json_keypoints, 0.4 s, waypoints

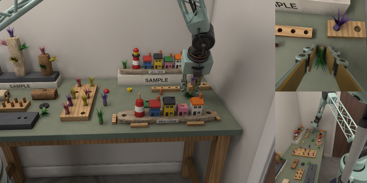R 968 -109 30, 32 26 -91, 64 -77 0, 31. Base. Camera 55 -567 544, 67 58 -46, 66 -76 -1
{"arm": {"points": [929.6, -141.0, 139.2, 952.1, -89.7, 30.0, 984.7, -129.2, 30.2]}, "base": [0.0, 0.0, 0.000]}

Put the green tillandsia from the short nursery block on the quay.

{"arm": {"points": [928.3, -140.9, 138.7, 957.5, -96.2, 30.0, 979.2, -122.7, 30.2]}, "base": [-0.4, -0.4, -0.001]}
